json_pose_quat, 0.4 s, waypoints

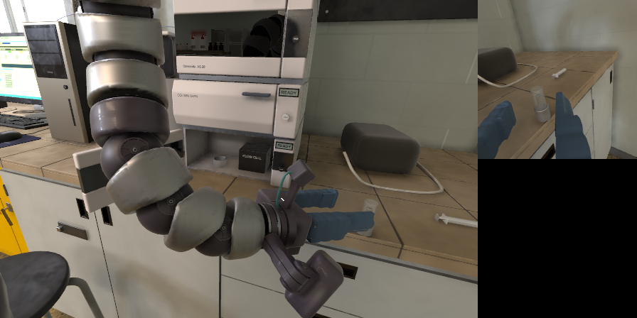R 148 -547 76, -11 -98 -17, -99 11 1, 66. Camera -49 -191 312, 83 -43 -36, -45 -89 4
{"arm": {"position": [0.148, -0.547, 0.076], "rotation": [0.483, 0.510, -0.569, 0.427], "gripper": 0.066}}

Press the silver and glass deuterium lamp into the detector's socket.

{"arm": {"position": [0.150, -0.554, 0.073]}}
